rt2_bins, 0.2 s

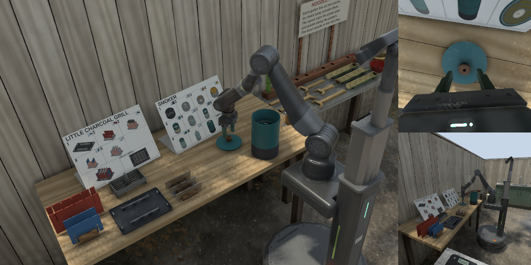R 552 144 74, 0 0 -100, 28 -96 0, 58. Base. Camera -793 1118 1331, 69 -41 -60, -55 -83 -8

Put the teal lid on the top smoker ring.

0 128 128 125 128 128 128 120 128 128 128
